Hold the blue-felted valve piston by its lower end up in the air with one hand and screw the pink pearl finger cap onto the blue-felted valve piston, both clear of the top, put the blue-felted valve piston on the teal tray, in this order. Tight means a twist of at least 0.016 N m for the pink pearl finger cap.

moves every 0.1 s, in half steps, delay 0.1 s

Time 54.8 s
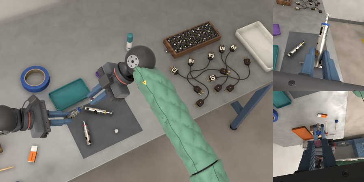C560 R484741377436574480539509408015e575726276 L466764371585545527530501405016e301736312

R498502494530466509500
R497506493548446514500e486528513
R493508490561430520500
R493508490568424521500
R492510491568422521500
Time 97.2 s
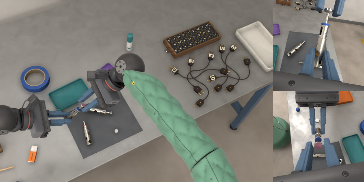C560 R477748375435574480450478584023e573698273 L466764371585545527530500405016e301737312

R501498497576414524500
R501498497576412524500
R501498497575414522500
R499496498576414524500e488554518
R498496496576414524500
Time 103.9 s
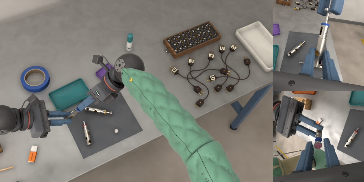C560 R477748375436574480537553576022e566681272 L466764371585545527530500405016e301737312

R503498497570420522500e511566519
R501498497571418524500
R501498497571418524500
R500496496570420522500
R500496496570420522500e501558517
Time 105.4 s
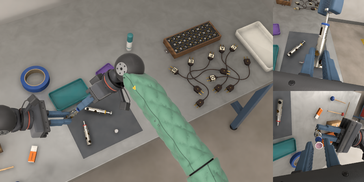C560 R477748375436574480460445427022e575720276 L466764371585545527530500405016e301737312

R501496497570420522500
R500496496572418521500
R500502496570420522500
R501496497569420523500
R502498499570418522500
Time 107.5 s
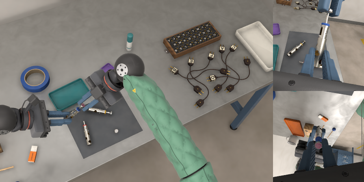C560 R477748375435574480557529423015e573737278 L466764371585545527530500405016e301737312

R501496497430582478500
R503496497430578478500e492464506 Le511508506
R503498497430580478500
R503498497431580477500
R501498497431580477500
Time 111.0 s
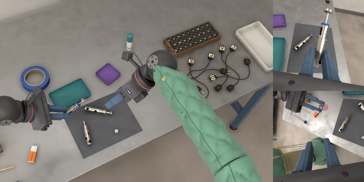C560 R501736370435574480540555574023e576678262 L463769379576560525534497406016e304733314

R542494477 L463556596474482557500
R519496489 L460556600475482559500
L462554595476482556500e627468547
R498496496 L466556578481482547500e622480541
L474554557490486537500
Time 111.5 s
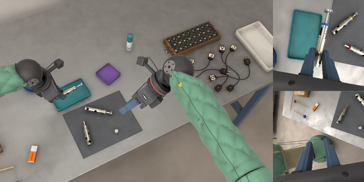C560 R509735366435573480540555574023e582677255 L454785405534593515550496413016e328723325

L482558534493492525500
L489548516497496512500
L493536503
L496522500
L497508499
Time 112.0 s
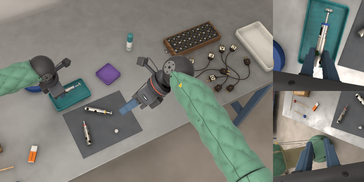C560 R509735366435573480540555574023e582677255 L451798412518598512554500416016e340724329

hold
L499496498
R499496498
hold
hold
R497496497
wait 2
R497496499
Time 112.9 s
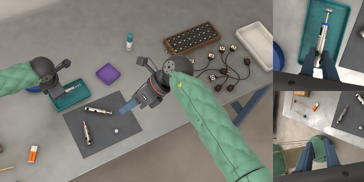C560 R509735366435573480540555574023e582677255 L451799412518598512555500416016e341725329

hold
hold
R498498496 L499508498
L499520498e521516504
L499524498e521520508
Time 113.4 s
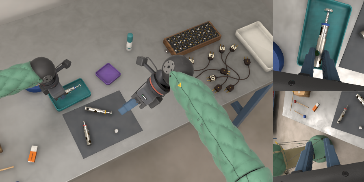C560 R509735366435574480540555574023e582677255 L451801412518598512555500416016e341726329

L499516498
L498512496
L497508497
hold
hold
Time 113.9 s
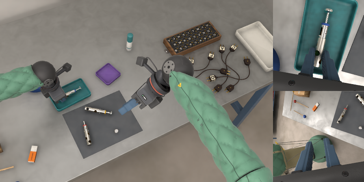C560 R509735366435573480540555574023e582677255 L451805412518598512555500416016e341728329

L499496498
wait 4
L501496497
hold
hold
hold
L497498499500500500516
hold
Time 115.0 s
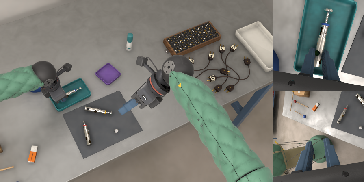C560 R509735366435573480540555574023e582677255 L451805412518598512555500416016e342728329

L498496496
hold
L499494498
L499490498
L498478496
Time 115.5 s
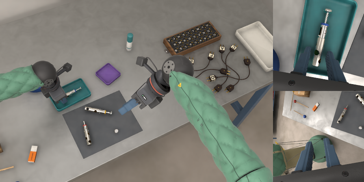C560 R509735366435573480540555574023e582677255 L451805412518598512555500416032e342728329

L498464494
L497446488
L497430482e507474501
L495422478e504468500
L495424478e501472497
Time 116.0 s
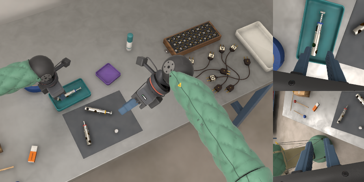C560 R509735366435573480540555574023e582677255 L451792410518598512555500416032e339722328

L498438479
L498458486
L498476490
L498490494
hold
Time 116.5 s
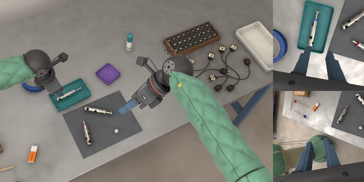C560 R509735366435573480540555574023e582677255 L451780406518598512555500416032e336715327

hold
hold
hold
hold
hold
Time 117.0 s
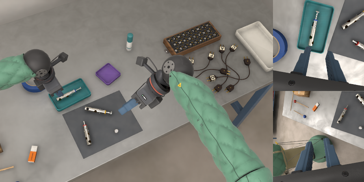C560 R509735366435574480540555574023e582677255 L451780406518598512555500416032e336715327

hold
hold
hold
hold
hold
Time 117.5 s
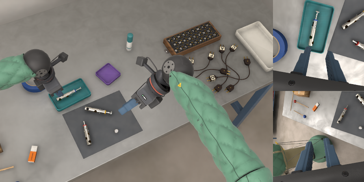C560 R509735366435574480540555574023e582677255 L451780406518598512555500416032e336715327

done
